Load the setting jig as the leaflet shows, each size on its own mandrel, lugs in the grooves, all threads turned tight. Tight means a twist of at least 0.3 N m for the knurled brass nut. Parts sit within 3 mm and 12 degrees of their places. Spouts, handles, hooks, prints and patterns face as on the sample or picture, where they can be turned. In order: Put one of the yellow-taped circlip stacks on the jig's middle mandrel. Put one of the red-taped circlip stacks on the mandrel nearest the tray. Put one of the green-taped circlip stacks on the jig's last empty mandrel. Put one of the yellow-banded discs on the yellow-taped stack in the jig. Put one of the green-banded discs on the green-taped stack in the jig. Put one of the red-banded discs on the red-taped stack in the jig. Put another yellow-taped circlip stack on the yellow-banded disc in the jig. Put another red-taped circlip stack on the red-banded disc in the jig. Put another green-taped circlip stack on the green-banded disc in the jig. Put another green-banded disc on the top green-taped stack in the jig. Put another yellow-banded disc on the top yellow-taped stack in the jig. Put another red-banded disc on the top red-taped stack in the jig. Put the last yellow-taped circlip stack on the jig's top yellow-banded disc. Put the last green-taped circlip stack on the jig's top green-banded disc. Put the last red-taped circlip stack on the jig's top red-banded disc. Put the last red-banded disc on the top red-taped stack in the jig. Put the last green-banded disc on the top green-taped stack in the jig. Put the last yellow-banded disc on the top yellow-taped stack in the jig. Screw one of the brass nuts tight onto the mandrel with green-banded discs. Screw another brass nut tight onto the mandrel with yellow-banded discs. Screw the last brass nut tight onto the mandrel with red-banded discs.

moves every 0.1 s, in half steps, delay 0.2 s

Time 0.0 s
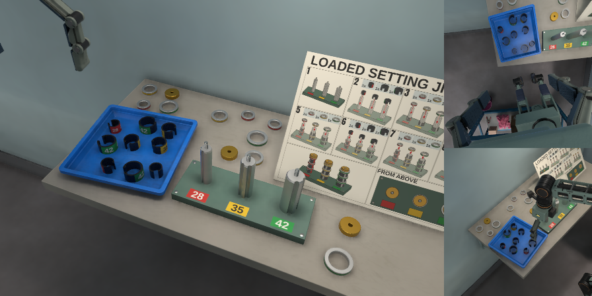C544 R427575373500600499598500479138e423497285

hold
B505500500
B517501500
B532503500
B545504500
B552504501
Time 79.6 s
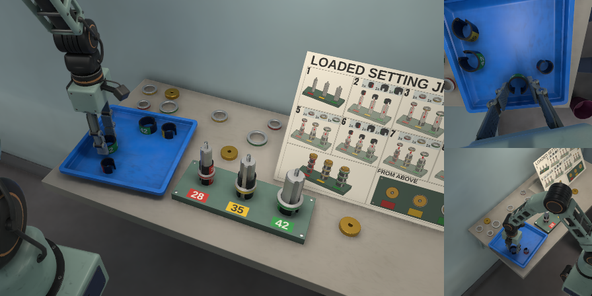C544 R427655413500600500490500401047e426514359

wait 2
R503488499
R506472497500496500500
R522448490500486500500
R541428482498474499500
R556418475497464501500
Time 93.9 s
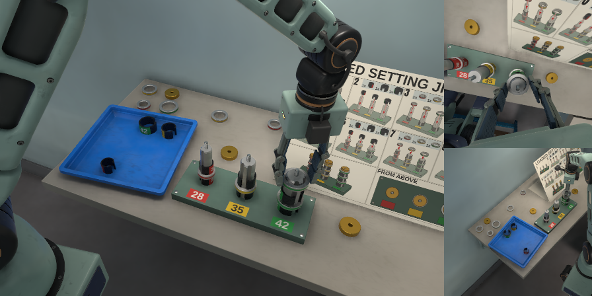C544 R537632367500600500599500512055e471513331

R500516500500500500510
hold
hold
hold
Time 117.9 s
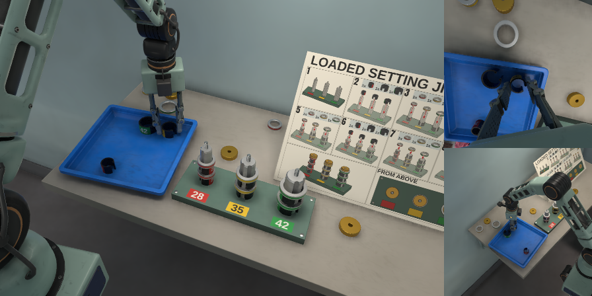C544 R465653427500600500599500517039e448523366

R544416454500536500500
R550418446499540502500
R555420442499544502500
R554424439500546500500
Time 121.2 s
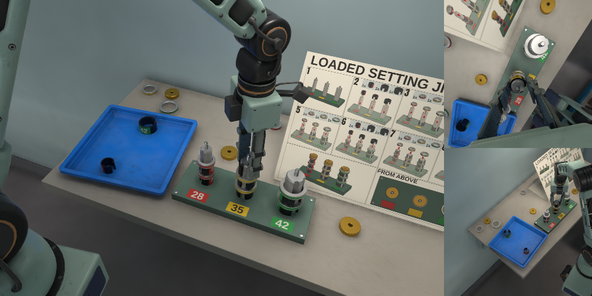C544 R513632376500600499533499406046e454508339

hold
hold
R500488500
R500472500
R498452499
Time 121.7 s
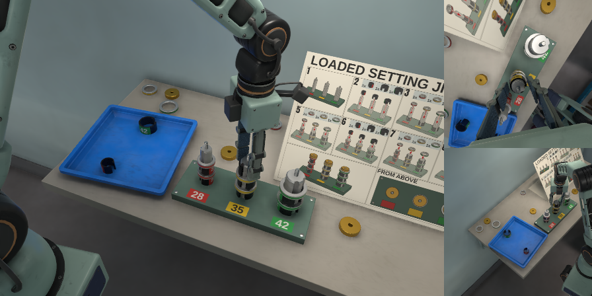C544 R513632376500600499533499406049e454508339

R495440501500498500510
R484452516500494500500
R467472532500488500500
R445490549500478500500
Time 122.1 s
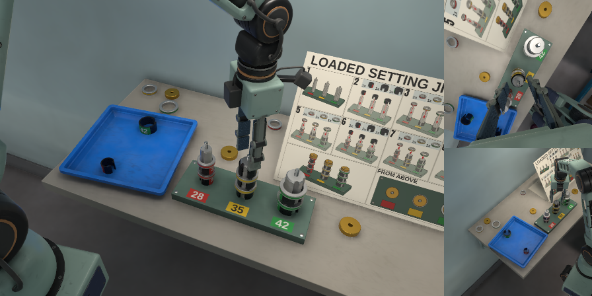C544 R513623376500600500534500406050e450505335

R428498562500470500500
R421500572500468500500
R419500575500468500500
R419500575500466500500
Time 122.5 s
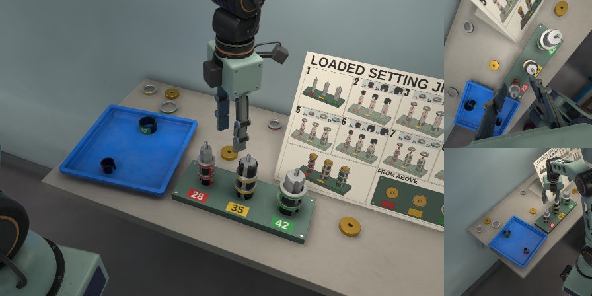C544 R502619386500600500548500412059e445503335

R417502574500466500500
R417510574501468503500
R421520572501468503500
R424538569500468500500
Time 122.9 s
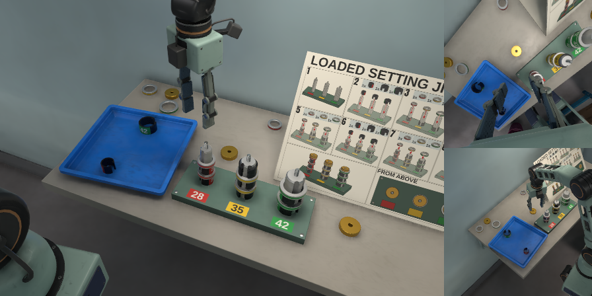C544 R484619402501600499568499427059e441504339

R429554565500472500500
R430564563502474501500
R435568559502474501500
R440568555502474501500
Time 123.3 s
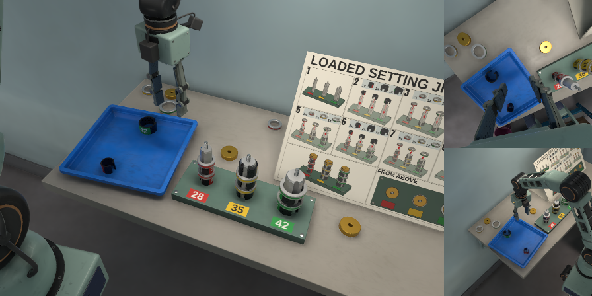C544 R467627417501600499583499444059e439508349

R443564553502476501500
R458548540503482499500
R470530527503488499500
R487516511
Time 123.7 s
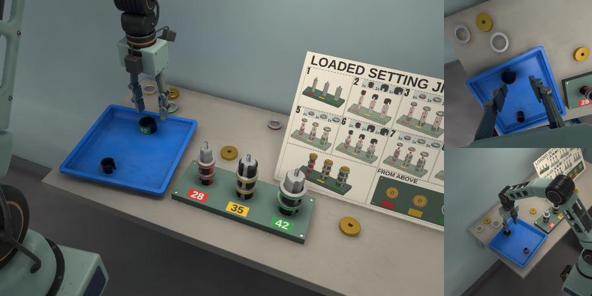C544 R454642429500600499592500461059e438517362

R498510503
hold
hold
R500500500
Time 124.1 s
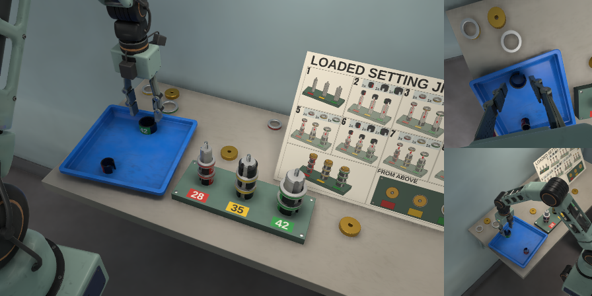C544 R450647432500600500594500466059e437520366

hold
R500502500
R500510500
R500522500
R500530500
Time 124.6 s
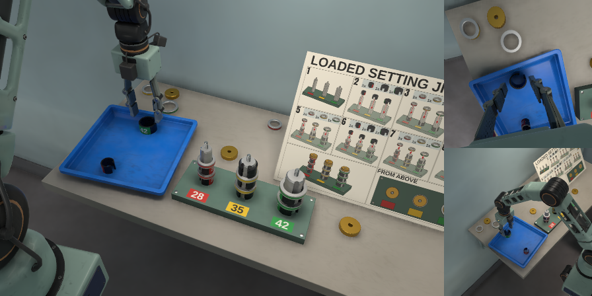C544 R450647432500600500594500466059e437520366

R500530500
R500524500
R500514500
R500506500
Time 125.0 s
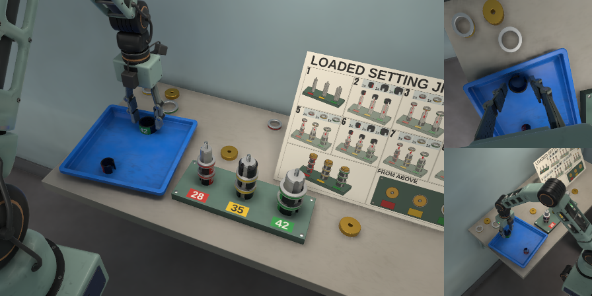C544 R449653432500600500594500466059e438522368

hold
hold
R500498500500500500460
R500498500500500500460
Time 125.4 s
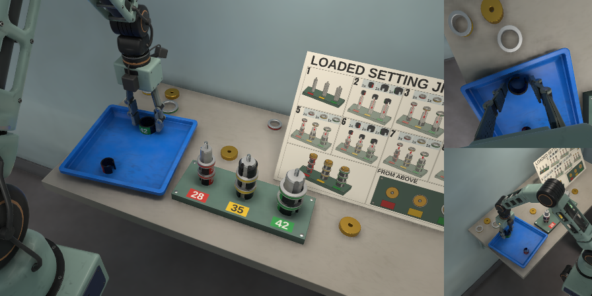C544 R449655432500600500594500466059e438523369

R500500500500500500460
R500500500500500500460
R500500500500500500490
R500500500500500500490
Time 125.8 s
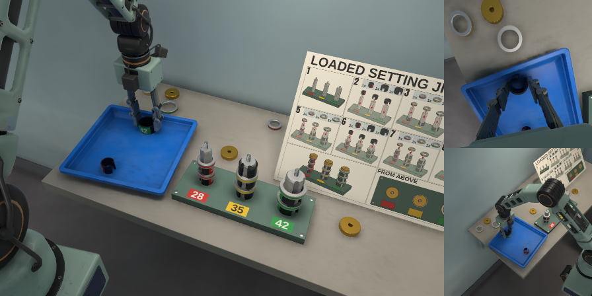C544 R449655432500600500594500466047e438523369

R500500500500500500490
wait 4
R500490500
R503474499
R510450492500504500500
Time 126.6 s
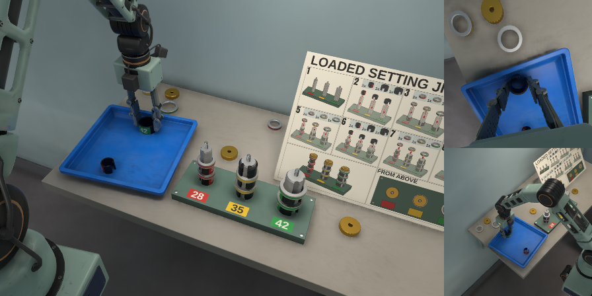C544 R449655432500600500594500466047e438523369

R519430483500510500500
R534420474499516502500
R545416466499522502500
R552418459500526500500
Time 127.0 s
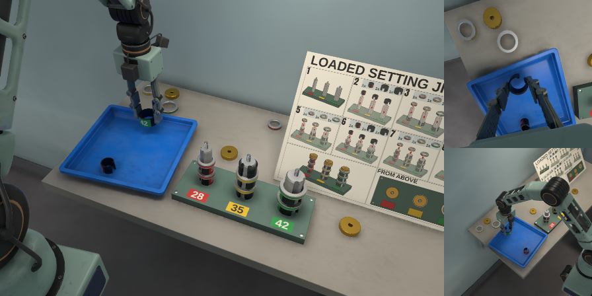C544 R452645431500600500593500463047e437518364

R557422455498530499500
R561432452497532501500
R566442451499532502500
R571456447500534500500
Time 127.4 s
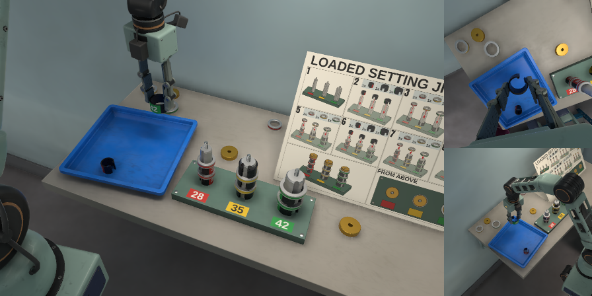C544 R463627422500600500584500446047e438509351

R575472444498536499500
R575488444498536499500
R572498445500536500500
R572500445500536500500
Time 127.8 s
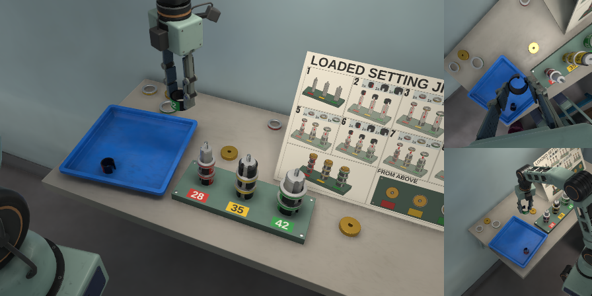C544 R478617411500600500567500426047e440505342

R575500444500536500500
R575500444500536500500
R575500444499536497500
R573498443499536497500
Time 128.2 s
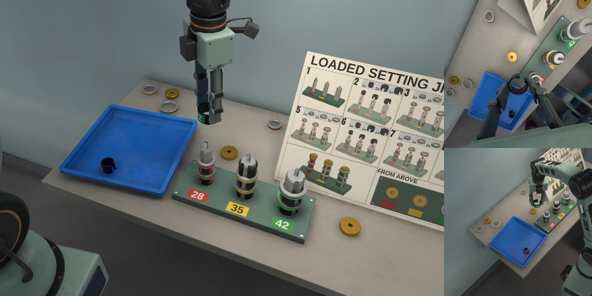C544 R494617399499600500545500411047e444505339

R572498445498534499500
R574498446500534500500
R575500444500536500500
R573500443500538500500
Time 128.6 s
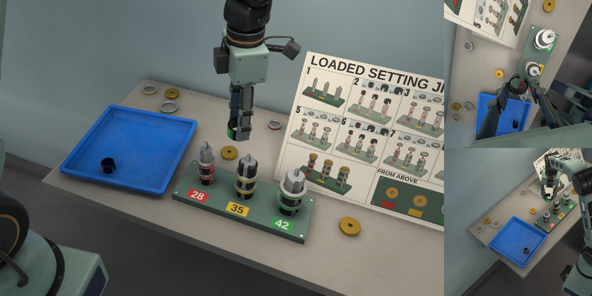C544 R510617387500600500519500402047e448506338

R571500447498536499500
R569498450499532497500
R559500456501528498500
R544504465501522498500
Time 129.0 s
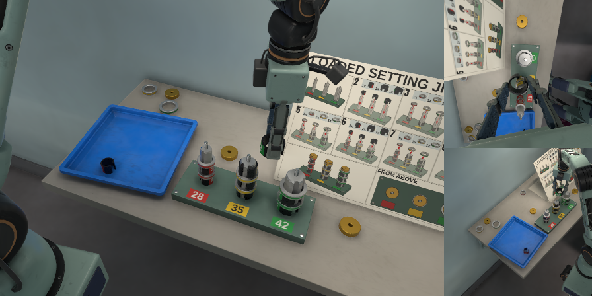C544 R527617375500600500491500400047e455508339

R527512479498514499500
R512518491
R503522499
R500520500
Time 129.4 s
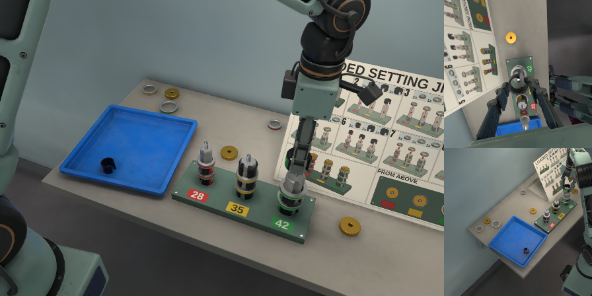C544 R536618367500600500475500403047e461511340

R500514500
R500510500
R497506501502500501500
hold
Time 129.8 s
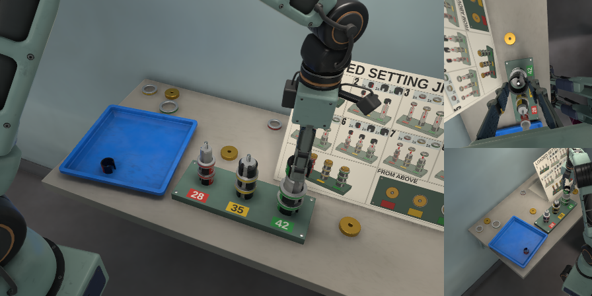C544 R537622367500600499474499403047e462512341

R500498500
hold
hold
R501504498
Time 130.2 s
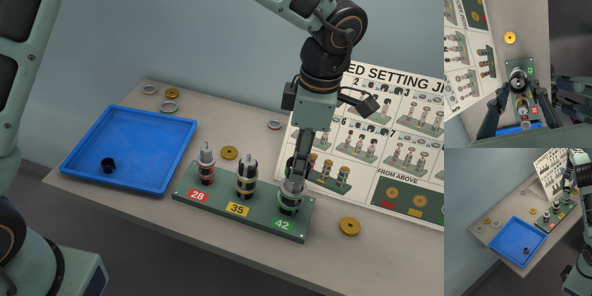C544 R537623367500600500474500403047e462512341

R499508497
R498512499
R500516500
R502528501
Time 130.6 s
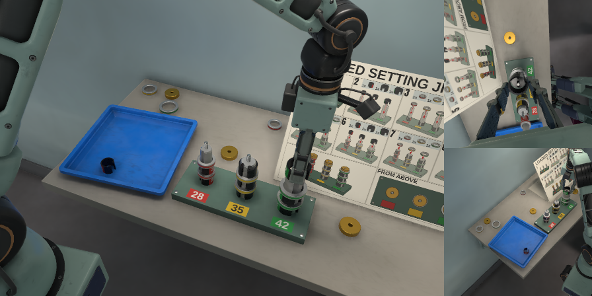C544 R537624367500600500474500403047e463512341

R500538500
R500532500
R500520500500500500510
R500508500
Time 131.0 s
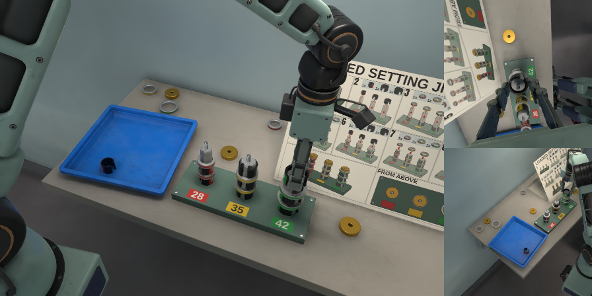C544 R537630367500600500474500403047e465514343

R500502500
hold
hold
hold
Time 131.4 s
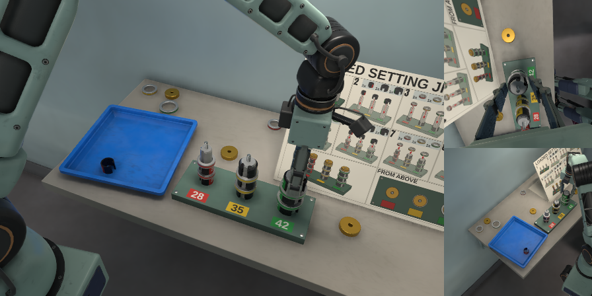C544 R537633367500600500474500403057e466515343

R500488500
R499474502
R492454502500496500500
R479442504500488500487
R457450510500476500500
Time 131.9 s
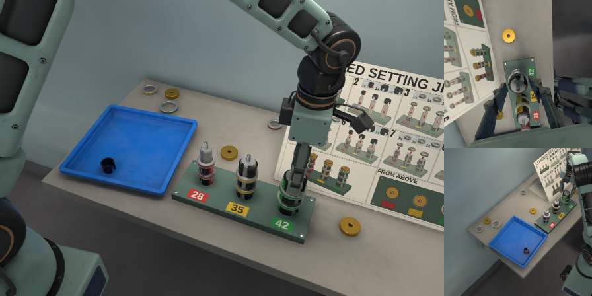C544 R537630367500600500474500403057e465514343

R434468517500464500500
R416484525498452499500
R406494526497446501500
R400500527499442502500
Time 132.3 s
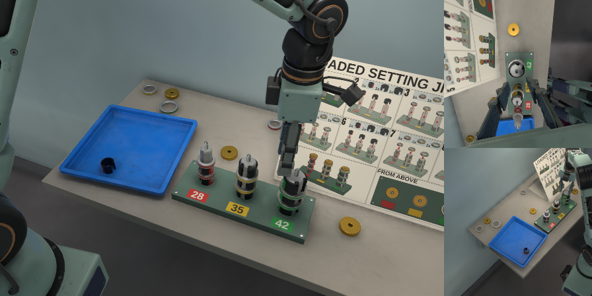C544 R528620369500600500492500400044e456508337

R398502528499440502500
R399502526499442502500
R400502527499444502500
R400500527499444502500
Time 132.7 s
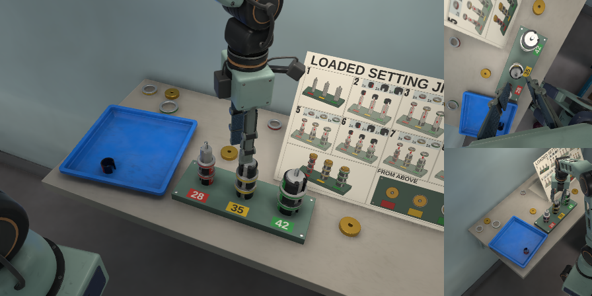C544 R506619375501600500535499406044e445502331

R399500529502442501500
R399500526502442501500
R399504526499442502500
R400514527499442502500
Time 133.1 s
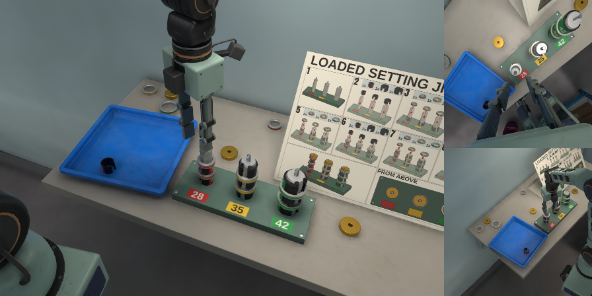C544 R484619381501600500571499430044e437499324

R405528527499444502500
R409544525499450502500
R414556524499452502500
R419562524502452501500
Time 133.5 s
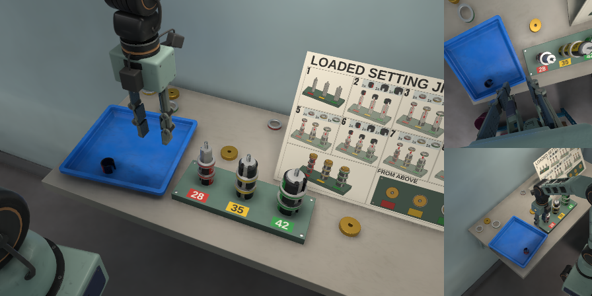C544 R463622386501600500594499466044e432498323

R422564521502454501500
R425564521502458501500
R431558519499462502500
R448542513499470502500
